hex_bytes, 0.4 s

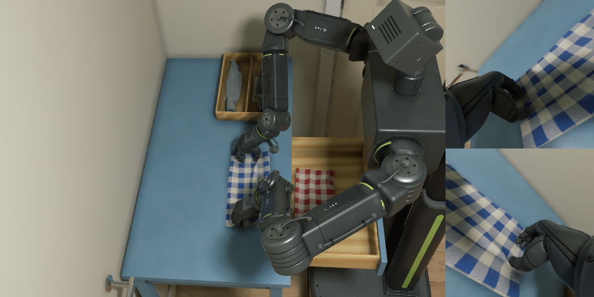R -21 1358 985, 6 100 -1, -100 6 7, 26, tips 12 20 104, 18 60 105, 4 59 105, -11 60 102, -23 61 92. L -32 1358 768, 6 100 0, 100 -6 -5, 26, tips 13 -20 104, 17 -59 106, 4 -60 105, -11 -59 102, -23 -61 92. Base. Camera 2154, -6 79 60, 100 8 0

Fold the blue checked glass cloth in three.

8017EB7FC7F78008008D97FF7DC80C7FF82E8047F083A8008008198017FF8228007FF7FC8158687F97FFA3C80080080080C7F77F0800800800800800800800800800800800800
